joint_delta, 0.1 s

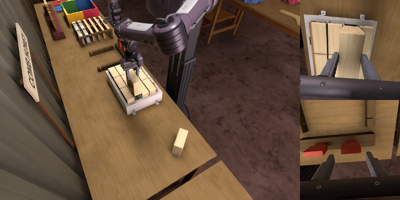R joints 60 105 -123 114 -28 -14 -86, 151 -466 141, 0 0 -100, -11 -99 0, 64. L joints 84 27 -110 114 -71 -14 79, 347 71 237, 0 0 -100, 99 -11 0, 45. Torso joints 930. Base. Camera 683 703 908, -37 -51 -78, -82 58 1

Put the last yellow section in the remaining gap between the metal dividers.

L493499495493507493494490 B500500500
